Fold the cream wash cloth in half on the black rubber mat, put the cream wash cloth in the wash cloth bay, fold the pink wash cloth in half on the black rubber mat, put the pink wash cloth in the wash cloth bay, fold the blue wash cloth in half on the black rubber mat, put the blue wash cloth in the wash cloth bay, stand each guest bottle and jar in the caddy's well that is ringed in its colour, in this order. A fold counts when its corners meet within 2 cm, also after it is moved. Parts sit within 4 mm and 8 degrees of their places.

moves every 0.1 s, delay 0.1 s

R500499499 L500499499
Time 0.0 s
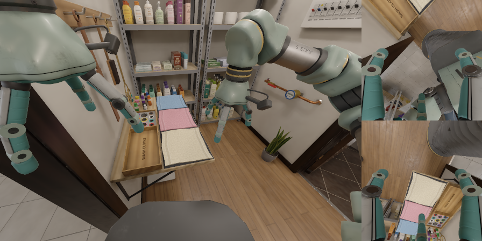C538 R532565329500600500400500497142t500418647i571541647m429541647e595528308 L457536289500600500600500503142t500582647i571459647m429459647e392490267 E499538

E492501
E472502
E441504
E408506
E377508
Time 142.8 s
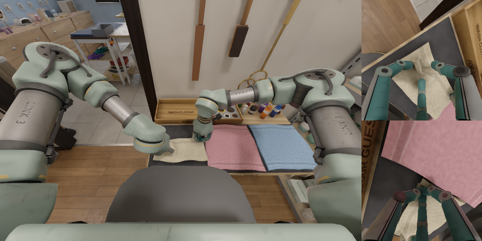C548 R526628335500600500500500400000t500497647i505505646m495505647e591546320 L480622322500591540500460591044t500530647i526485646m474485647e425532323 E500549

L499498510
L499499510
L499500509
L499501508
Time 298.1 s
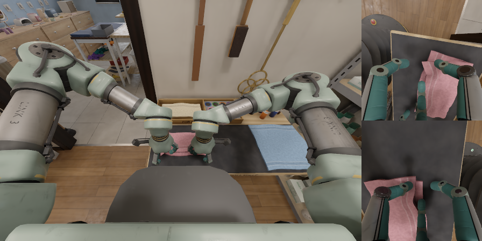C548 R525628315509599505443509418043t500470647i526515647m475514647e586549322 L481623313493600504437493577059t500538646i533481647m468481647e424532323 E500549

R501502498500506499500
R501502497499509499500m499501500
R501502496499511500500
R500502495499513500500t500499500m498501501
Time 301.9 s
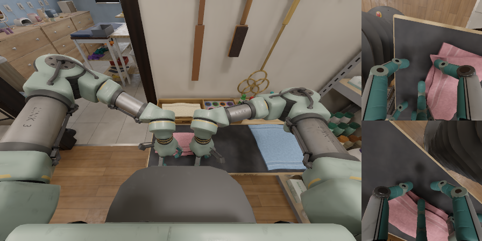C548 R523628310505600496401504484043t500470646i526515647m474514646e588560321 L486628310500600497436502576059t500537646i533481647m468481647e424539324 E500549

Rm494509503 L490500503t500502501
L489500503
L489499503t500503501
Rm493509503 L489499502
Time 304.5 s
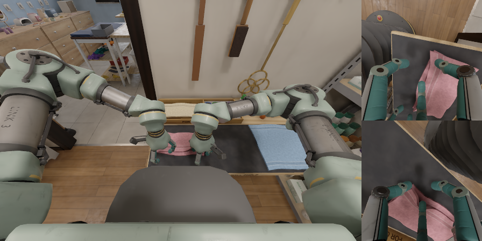C548 R523623313504600495402503482051t500467647i528516647m470518647e590556320 L480622315500600496434503575060t500539647i533481647m468481647e416534321 E500549

R502486529498492502500m499500499 L504487528498492500500e502491499
R502487532498491502500t500496500i504502500m497501499 L504489531497491500500e504494500
R502489533498490502500 L505490532497491501500
R502492532498490502500 L505493532498491501500
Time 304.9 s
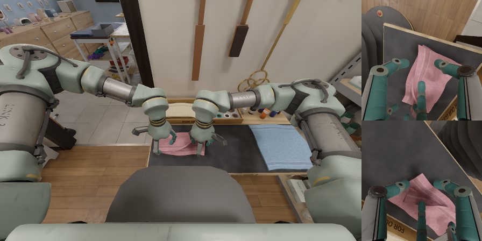C548 R524620323503600493404501473058t500463646i532519647m468518646e591552320 L481619324500600493427505568060t500538646i533481647m468481647e417532320 E500549

R502495531498491502500 L504495530498491501500
R502497529498492502500 L503497528498492501500
R502498527498492501500 L503499526498492500500
R501499526498492501500 L503500524499493500500
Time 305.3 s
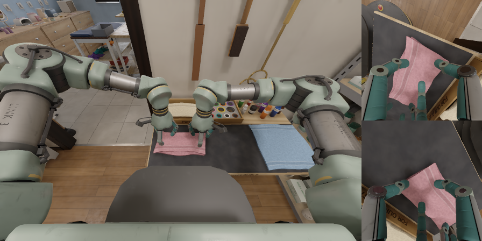C548 R524618332501600491407498464059t500462646i533519647m467519646e590550320 L482618334500600491421506561060t500538646i533481647m468481647e419532321 E500549

R501500524498493501500 L503501523499493500500
R501501523499493502500 L503501522499494501500
R501501521499494502500 L503502521499494501500
R502501520499494501500 L503502519499495501500
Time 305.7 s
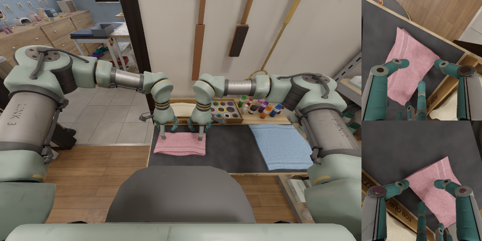C548 R525619340501599489410496456059t500462646i533519647m467519646e589549321 L483618341500599489417506555060t500538646i533481647m468481647e422534322 E500549

R501502518499495501500 L502503517499495500500
R501502516499495501500 L501503515499496500500
R500502513 L501503513499496500500
R500502509500497500500 L501502509
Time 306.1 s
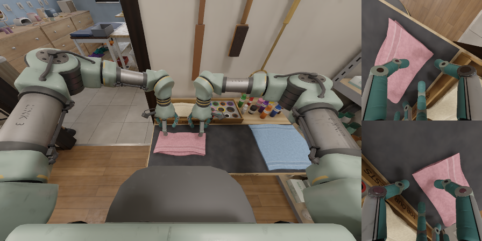C548 R525620346500599487413494452059t500462646i533519647m467519646e587549322 L484620347500599488414507551060t500538646i533481647m468481647e425536323 E500549

R500501505500498500500 L501501505500498500500
hold
hold
R500498499
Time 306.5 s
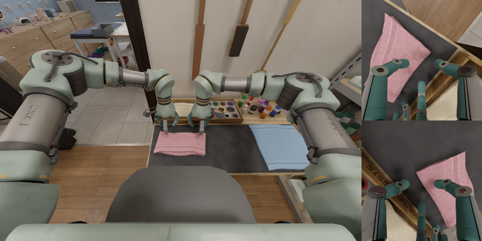C548 R525620347500599487414494450059t500462646i533519647m467519646e586549322 L484620348500599487413507549060t500538646i533481647m468481647e426536324 E500549

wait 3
R500500499 L500500499
R500502498 L500502499
R500505498 L500505499
R500507498 L499507499
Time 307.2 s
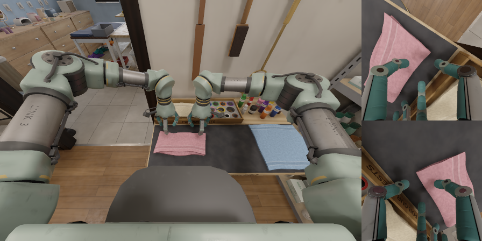C548 R525621347500599487414494450059t500462646i533519647m467519646e586550322 L484621348500599487413507549060t500538646i533481647m468481647e426537324 E500549

R500509498 L499508498
R500510498 L499509498
R499510498 L499510498
R499510498 L500510498
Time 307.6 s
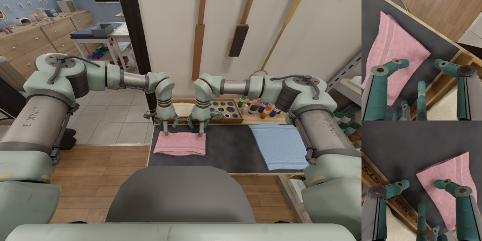C548 R525624347500599487414494450059t500462646i533519647m467519646e586552322 L484624348501599487413507549060t500538646i533481647m468481647e426539324 E500549

R500509498 L500510498
R500509498 L500509498
R500507498 L500507498
R500506498 L500506499
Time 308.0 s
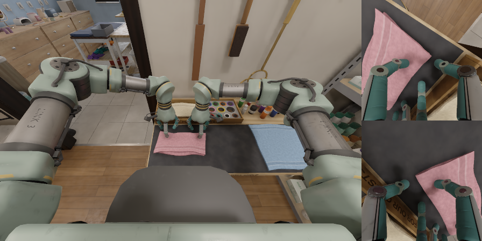C548 R525627346500599487414494450059t500462646i533519647m467519646e586554322 L484627348500599487413507549060t500538646i533481647m468481647e426541324 E500549

hold
hold
hold
R500501497t500502500i498499500m502499501 L499500497t500498500i498501500m501501500
R500501496t500509498i489494497m510494498 L499500496t500495499i493504498m507504498
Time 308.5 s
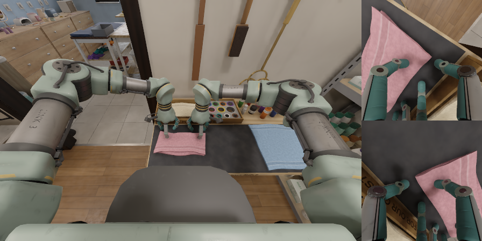C548 R525628346500599487414494450059t500462646i532518647m467518646e586554322 L484628348501599488413507549059t500538646i533481647m468481647e426542325 E500549

R500501495499500500500t500520494i476486490m523487491 L499500495499500500500t500485496i481511493m519511493
R501501495498500500500t500529488i465480480m536480481 L500500495498500500500t500482495i477513491m523513491
R500499496498500500500t500526489i469482482m531483482 L500499496498500500500t500477491i472516486m528516485
R500499496497500500500t500514495i484491493m515491493 L500499496497500500500t500505503i506496505m492496505
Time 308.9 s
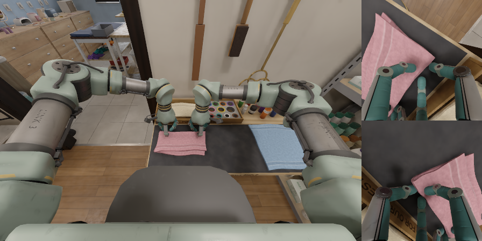C548 R525629345500599486414493450005t500487638i509503636m491503636e586555322 L484629347501599486413508549013t500519641i511494638m490494638e426542325 E500549

R500498496t500482509i520513512m481513512 L500498496t500510506
R500499496497500500500t500480510i522515512m479515512 L500499496497500500500t500512507i517489510m482489510
R500499496497500500500t500479508i524516510m477516510 L500499496497500500500t500503502i509494504m493495503
R500500496497500500500t500494503i516511506m493505503 L500500496497500500500t500499501i502499502m501500501
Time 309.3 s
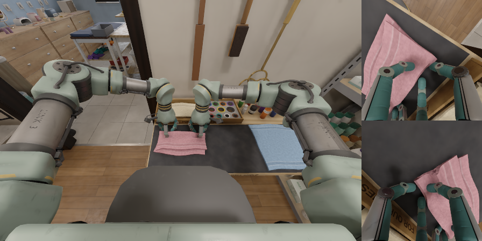C548 R525628344500599483414492450039t500473647i525515648m477514647e586555322 L484628346501599483413509549039t500527646i524486647m476487647e426542325 E500549

R500502496496500500500t500467502i488493496m512493495 L500501495496500500500t500492498i490506497m510505497
R500503496t500479501i467480483m528484485 Lt500485495i481512491m519510492
R501503495496500499500t500497498i452472468m541476472 L500501495496500500500t500477489i471517482m528516483
R503504496496500499500t500517492i454473474m542476477 L500499497497500500500t500478488i473516481m526515482
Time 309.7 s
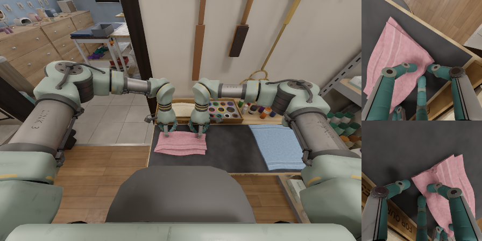C548 R524628344500598480414490451020t500463647i509502640m492501639e585555322 L484629345501598480413511549009t500514642i510494641m490494641e427543325 E500549

R503504496496500500500t500520491 L500499497496500500500t500489495i486508492m514508492
R502502496496501500500t500518491i460486474m539487476 L499499496496500501500t500492497i488509494m512504495
R502501495496501500500t500512495 L499499496496500500500t500494498m509499497
R502503495495501500500t500505499i464491474m535492476 L500499496496500500500t500495499i491509495m508498498
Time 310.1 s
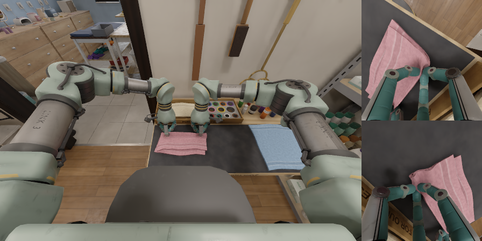C548 R524628343500597476413488451013t500481639i509492647m492491646e584555322 L484629344500597476413513548003t500510641i507492641m492502639e428544325 E500549

R503503494496500500500t500497503i468494479m531496481 L500499496497500500500t500492496i488511492m512500495
Rt500494504i471496483m528498485 L500499496t500488494i483514489m516503492
R503502493i471497483 L500499495t500485491i480516485m519505488
R503502493t500499501i468495479m531496481 L499498495t500482489i477518481m523507484
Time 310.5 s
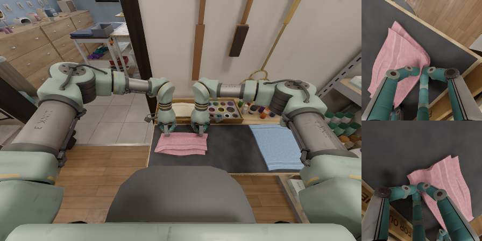C548 R524628342500596474414487452015t500478642i509492647m492491646e584555322 L484629343501596473413514548002t500509642i507492642m492502640e428544325 E500549

R502502493t500511495i459489466m540491468 L499498495t500481488i475519479m525508482
R502502493t500513494i457489463m541490465 L499498496i475519478
Ri457489463 Lt500481487m525508481
Lt500480487m526508481
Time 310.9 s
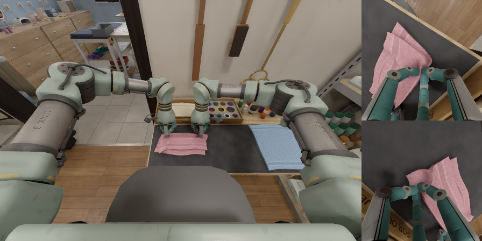C548 R524628341500596474414487452011t500483639i509492647m492491646e584555322 L484628342501596473413514548002t500508643i506492643m492502641e427544325 E500549

hold
Rt500506498
hold
Li475520477
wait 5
R502499496 L499497497
R502497496 L499494496
R502493496 L499490495
R501489497 L499487495
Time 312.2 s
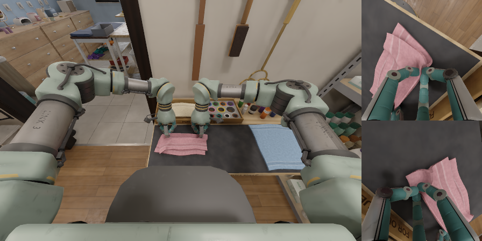C548 R525627340500596473414487452011t500484639i509492647m492491646e585555322 L484628341501596473413514548002t500508643i506491643m492502641e427543325 E500549

R501486497 L499485494
R501484497m541490465 L499484494
R501483496 L499483493
R501483495 L499483493
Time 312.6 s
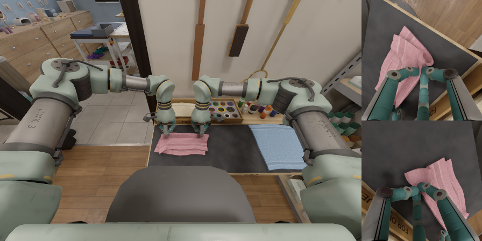C548 R525624340500596473414486452010t500484639i509492647m492491646e585552322 L484623340501596473413514548002t500508643i506491643m492502641e426540324 E500549

R501484494 L499483492
R501485492 L499485492
R501487492 L499487493
R501489493 L499489494
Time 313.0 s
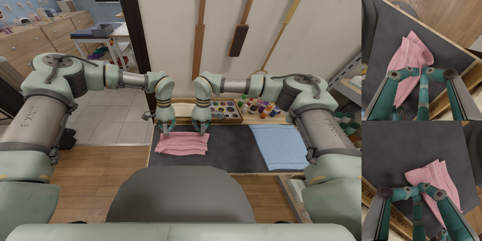C548 R525619338500596473414486452010t500484639i509492647m492491646e586550322 L484619338501596473413514548002t500508643i506491643m492502641e424537323 E500549

hold
hold
hold
L499498499
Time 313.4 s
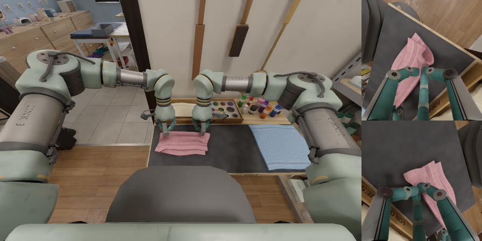C548 R525617337500596473413486452010t500484639i509492647m492491646e587549322 L484617337501596473413514548002t500508643i506491643m492502641e424536323 E500549

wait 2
R500496497 L499496497
R500493495 L499493495
R500489493 L499490494
R501487492 L499487493
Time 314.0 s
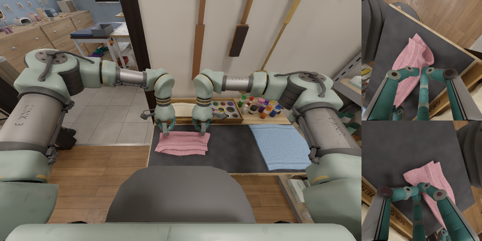C548 R524616336500596473414486452010t500484639i509492647m492491646e587548321 L484616336500596473413514548002t500508643i506491643m492502641e424535323 E500549

R501485492 L498485493
R500484493 L498483492
R500482494 L498481493
R500480495 L499480494
